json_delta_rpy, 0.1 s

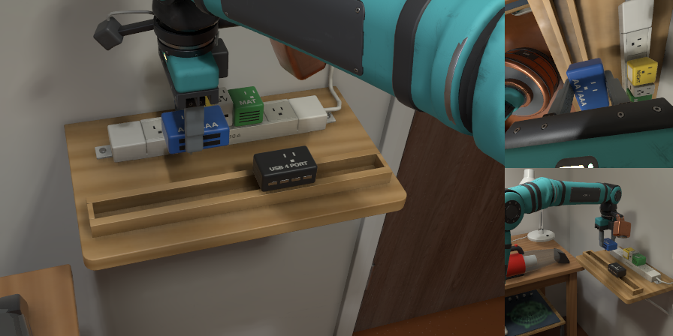R 749 116 112, 0 0 -100, 98 -19 0, 49. Camera 177 355 621, 63 -37 -68, -46 -88 5

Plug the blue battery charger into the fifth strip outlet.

{"arm": {"position": {"x": 8.5, "y": -19.9, "z": -0.4}, "rotation": {"roll": 0.2, "pitch": 0.1, "yaw": 0.1}, "grip": 0.36}}
